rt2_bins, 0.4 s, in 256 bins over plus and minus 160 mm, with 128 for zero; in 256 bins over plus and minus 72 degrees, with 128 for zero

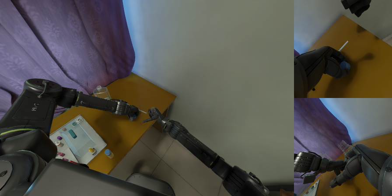R 457 118 870, -19 98 -8, 97 20 10, 29, tips 13 -12 103, 17 31 56, 5 30 55, -9 27 50, -20 33 46. L 480 201 765, -7 2 -100, -94 34 8, 17, tips 13 -25 104, 20 -54 105, 5 -54 104, -8 -36 47, -18 -35 43. Base. Head 14 49. Camera 130 20 1398, 64 16 -75, 25 -97 0

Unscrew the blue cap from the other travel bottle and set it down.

0 128 128 128 128 128 128 147 128 128 128 128 128 128 128 128 128 128 128 128 128 128 128 128 128 128 128 128 128 247 127 135 131 128 124 129 128 124 130 128 128 128 128 128 128 128 128 128 128 128
